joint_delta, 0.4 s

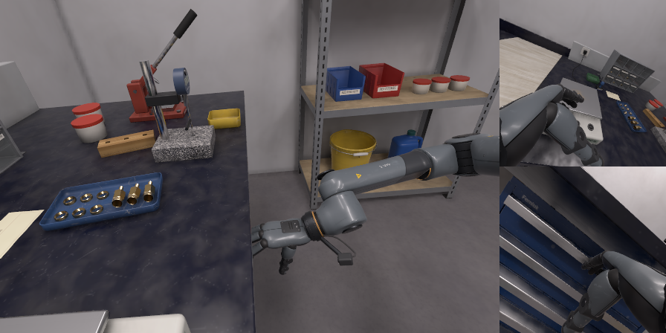R joints -16 61 4 114 -149 26 -148, 544 -345 30, 50 1 -87, 87 1 50, 96, tips 17 -13 122, 29 105 124, 6 106 125, -18 107 121. L joints 58 44 -9 103 -117 83 -94, 582 37 415, 16 -83 -54, -95 -28 14, 96, tips 17 13 122, 29 -106 124, 6 -107 125, -18 -107 121. Torso joints 438. Camera 540 55 555, 2 -84 -54, -100 3 -8

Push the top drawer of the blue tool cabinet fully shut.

R435502541542496494508500t500500500i500503499m500502500r500501499 L501500500501500500501500
